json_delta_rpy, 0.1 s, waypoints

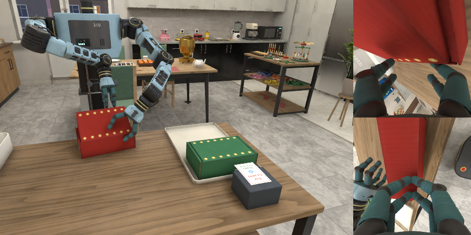R 348 49 958, 51 4 -86, -85 -8 -51, 0, tips 19 -7 130, 19 5 131, -19 6 130, -19 -7 130. L 547 58 901, 6 -70 -71, 36 68 -64, 69, tips 19 42 131, 19 -43 131, -19 -42 131, -19 42 131. Base. Camera 1488 -33 1371, -86 33 -40, 35 94 2

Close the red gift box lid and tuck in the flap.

{"right": {"position": {"x": 8.1, "y": 1.2, "z": -21.0}, "rotation": {"roll": 0.3, "pitch": -2.2, "yaw": -0.5}, "thumb": {"thumb_x": 0.0, "thumb_y": 2.8, "thumb_z": -1.1}, "index": {"index_x": 0.0, "index_y": -4.7, "index_z": -2.0}, "middle": {"middle_x": 0.0, "middle_y": -4.1, "middle_z": -2.0}, "ring": {"ring_x": 0.0, "ring_y": 4.4, "ring_z": -1.9}}, "left": {"position": {"x": -2.7, "y": -1.5, "z": 1.1}, "rotation": {"roll": 0.0, "pitch": -2.2, "yaw": -2.2}, "thumb": {"thumb_x": -0.1, "thumb_y": 1.4, "thumb_z": -0.2}, "index": {"index_x": 0.0, "index_y": 0.4, "index_z": 0.0}, "middle": {"middle_x": 0.0, "middle_y": -0.4, "middle_z": 0.0}, "ring": {"ring_x": 0.0, "ring_y": 0.4, "ring_z": 0.0}}, "base": {"forward": 0.0, "left": -0.2, "turn_left": 0.0}}
